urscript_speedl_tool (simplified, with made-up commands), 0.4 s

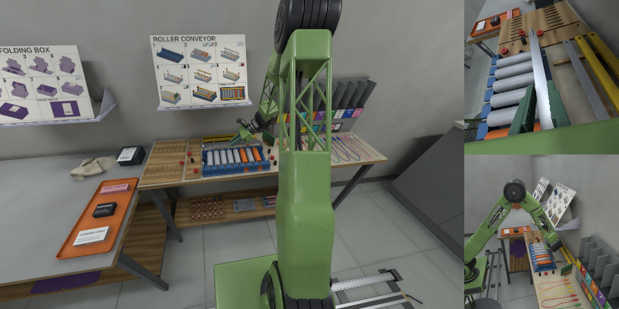R -12 554 717, -78 62 -11, -14 0 99, 21. Base. Camera 627, 0 66 75, 100 0 0

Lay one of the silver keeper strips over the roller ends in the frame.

speedl(in_tool([-0.048, 0.001, 0.038, 0.00, 0.00, 0.00]), a=5)
rq_move(226)
set_base([0.000, 0.000, 0.000])
